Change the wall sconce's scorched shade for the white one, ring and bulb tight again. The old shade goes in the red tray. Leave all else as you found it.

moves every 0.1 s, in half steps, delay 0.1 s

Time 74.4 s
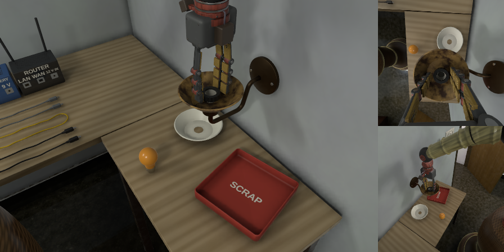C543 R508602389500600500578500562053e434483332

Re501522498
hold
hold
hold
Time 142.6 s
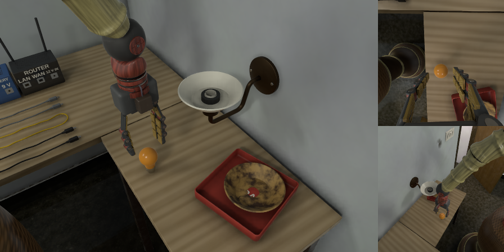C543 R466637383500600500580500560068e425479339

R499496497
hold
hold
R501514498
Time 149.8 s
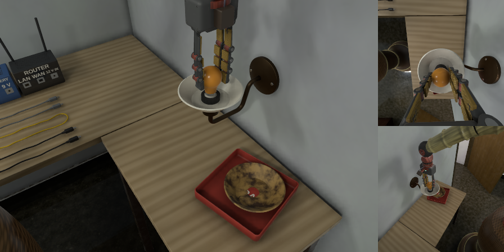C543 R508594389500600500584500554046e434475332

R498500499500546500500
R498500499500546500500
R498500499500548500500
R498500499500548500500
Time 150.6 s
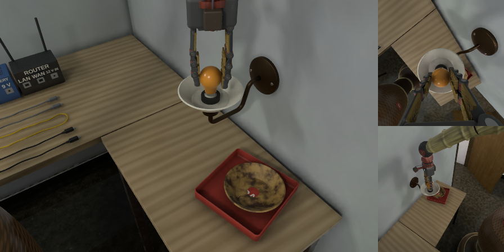C543 R508594389500600500600500501046e434475332

hold
R499496497500500500500
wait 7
R497496497500500500520
hold
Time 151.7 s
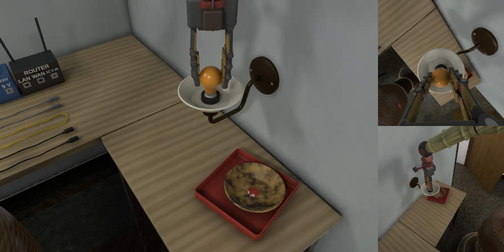C543 R508594389500600500600500501046e434475332

hold
hold
hold
hold
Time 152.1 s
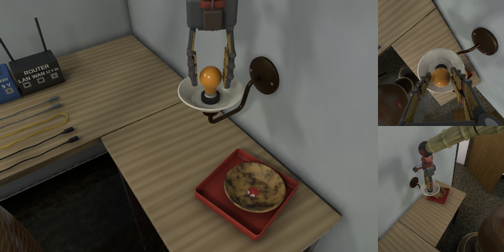C543 R508594389500600500600500501061e433474332

hold
hold
R499496497
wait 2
R499492497500502500500
R499474497500506500500
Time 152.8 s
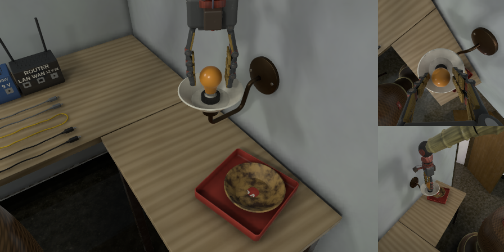C543 R508594389500600500600500501066e434475332

R496452498503506499500
R487434494512504497500
R478430491520506493500
R472444488529506493500
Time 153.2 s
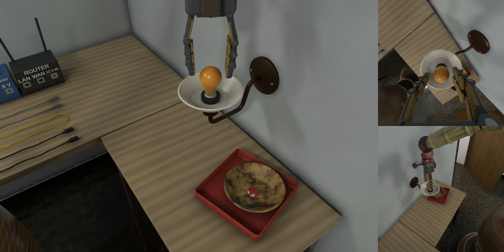C543 R507586389501600503600499498066e430470328

R470466489534508493500
R470480489536508492500
R469482491536508492500
R468480488536508492500
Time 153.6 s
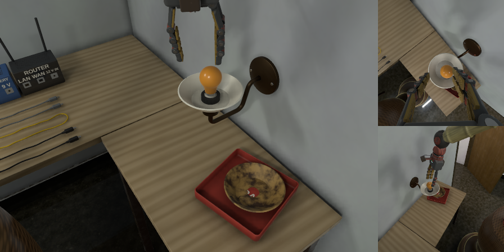C543 R500577387510595530599493490066e414461313

R466480488536508492500
R466480488536508492500
R468480488536508492500
R470480489534508491500
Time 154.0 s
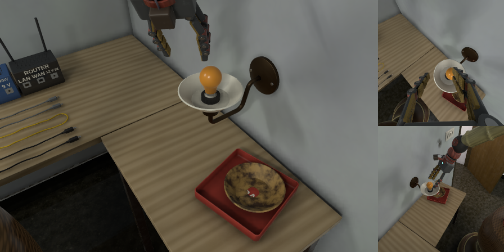C543 R494573385517584551598490483066e405458305

R472480488532508492500
R478484491525506493500
R486488492518504494500
hold
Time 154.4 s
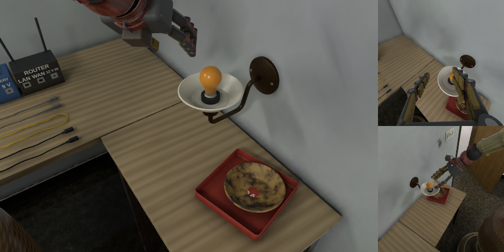C543 R488570383525570567596489475066e395460298

hold
hold
hold
hold
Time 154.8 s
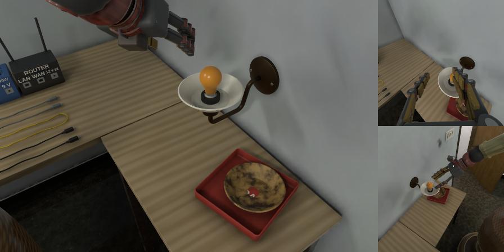C543 R488570383527567569596489474066e393461298

hold
R497494497
R497496497
R497496497
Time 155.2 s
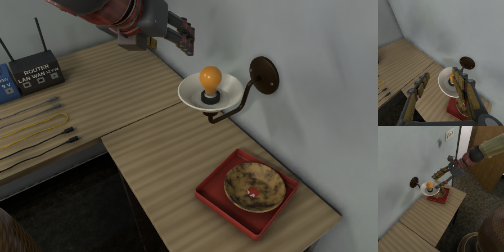C543 R488570383527567569596489474066e393461297

hold
hold
hold
hold
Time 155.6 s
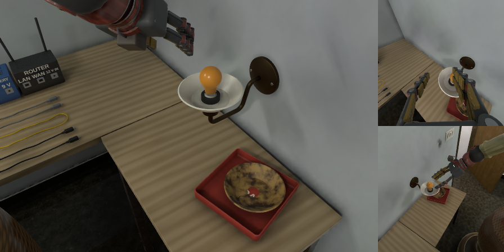C543 R487570383527567569596489474066e393461297

hold
hold
hold
hold
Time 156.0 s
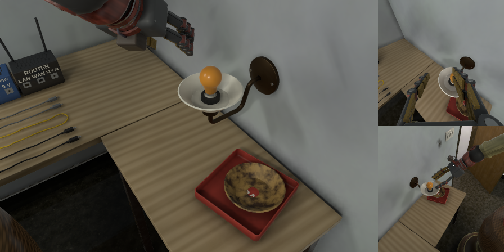C543 R487570383527567569596489474066e393461297

done
